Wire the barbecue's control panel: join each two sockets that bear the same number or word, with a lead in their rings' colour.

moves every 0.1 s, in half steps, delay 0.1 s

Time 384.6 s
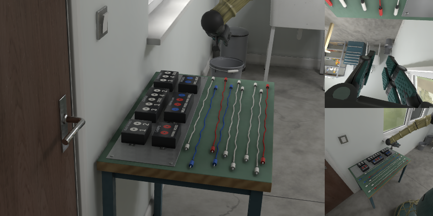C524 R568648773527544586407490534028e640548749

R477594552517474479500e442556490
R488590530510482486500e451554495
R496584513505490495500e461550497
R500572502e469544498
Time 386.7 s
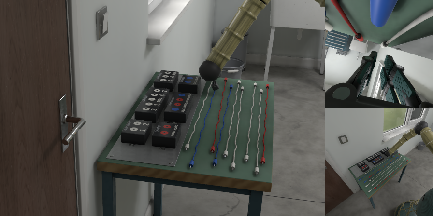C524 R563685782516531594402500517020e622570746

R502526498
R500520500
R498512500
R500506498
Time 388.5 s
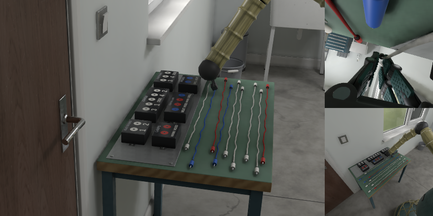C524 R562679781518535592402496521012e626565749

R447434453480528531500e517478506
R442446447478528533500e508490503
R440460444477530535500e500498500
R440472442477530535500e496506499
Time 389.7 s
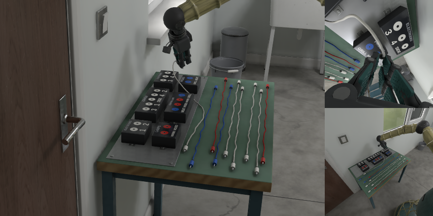C524 R526662745516589543458466584012e625568749

R452500446475530536500
R454500446475530536500
R459502449477530535500e511506521
R461504453477530537500e514506526
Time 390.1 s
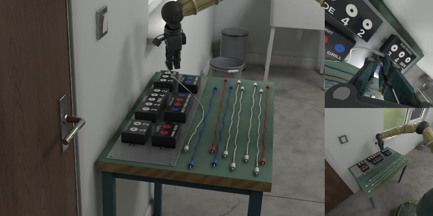C524 R515662733500597524487476596012e626569752

R466510458477530537500
R475516465477528535500
R489522479480524529500
R499528492483518524500
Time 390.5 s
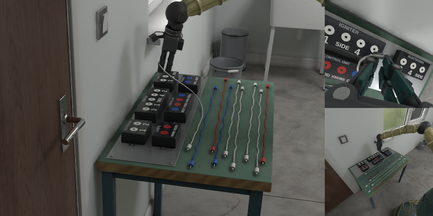C524 R508664725478597511513492599012e629569757

R504530499490510515500
R504528499495504507500
R502522498
R502514500
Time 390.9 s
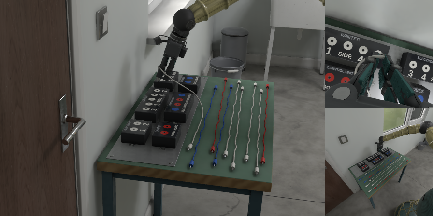C524 R509670724469595506520501598012e631570760

R502506500
hold
hold
hold
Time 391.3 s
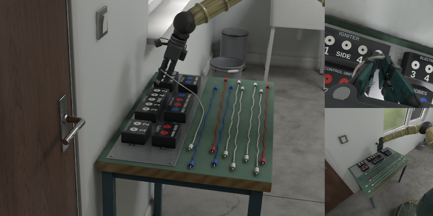C524 R509671724469595506520501598012e631570760

hold
hold
R500498498
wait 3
R500500498504500499500e495504497
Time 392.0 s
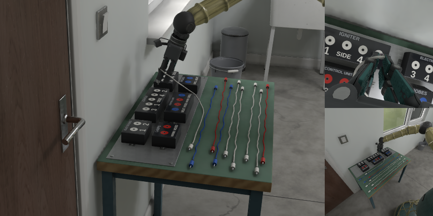C524 R509671724470595506520500598012e631570760

R497502496
R495510495506500499500
R495518497
R497524496504500499500
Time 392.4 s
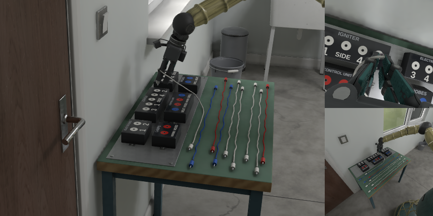C524 R508673724470595509520497598012e629571757

R500528498
R500530500
R502530500
R502526500
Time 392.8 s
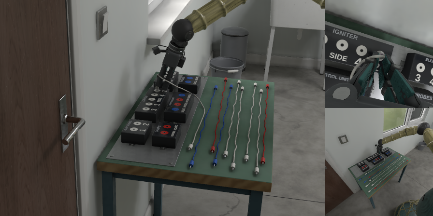C524 R508678724470595510520496598012e627572756

R500530500
R500530502
hold
R502516500
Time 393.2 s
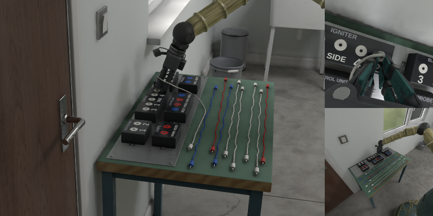C524 R508680724468594510520496598012e627572756

R502512500
R502504500e499510506
R502498500
R502496500
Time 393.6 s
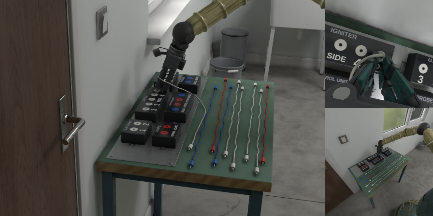C524 R508680724469595510520496598012e627573757

hold
hold
R502496500500500500516
hold
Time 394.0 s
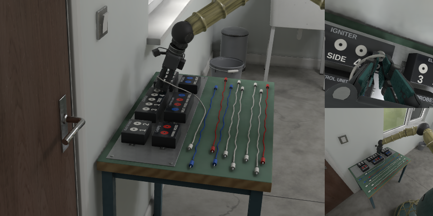C524 R508680724470595510520496598013e627573757

hold
hold
hold
hold
R504482497
